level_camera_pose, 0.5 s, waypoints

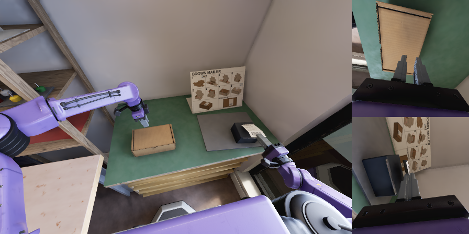R 436 528 326, -20 9 98, -2 -100 9, 0. L -162 493 392, 14 99 3, -20 0 98, 20. Base. Head -11 49. Camera 664, 0 75 66, 100 0 0
R609632332480509598498400509000 L460623348514599503480500598020 B500500500 E500500

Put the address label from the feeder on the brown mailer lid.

R567631354475509596498400509000
